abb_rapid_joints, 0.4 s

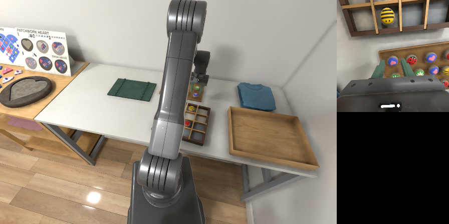R joints 19 52 73 0 55 5, 579 -250 884, -1 1 -100, 41 91 0, 45. Torso joints 476. Base. Camera -91 -9 1513, 63 -6 -77, -10 -100 0
MoveAbsJ [19.3,52.1,73.5,0.3,54.8,4.8], vmax, fine, tool0;
g_MoveTo 45.1;
Set_torso [475.8];
Set_base [0.0,0.0,0.0];

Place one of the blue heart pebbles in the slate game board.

MoveAbsJ [19.8,54.1,71.4,0.2,54.6,4.4], vmax, fine, tool0;
Set_base [-0.1,-0.1,0.0];
